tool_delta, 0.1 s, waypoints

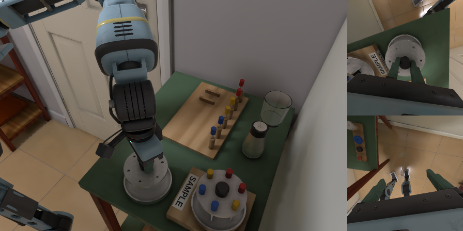R -199 708 75, 0 100 0, -10 0 -99, 110. L -75 532 347, 0 100 1, -52 -1 86, 28. Base. Camera 1474, -1 73 69, 100 1 0

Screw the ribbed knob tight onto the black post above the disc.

R500500500 L500500504500500550472 B500500500
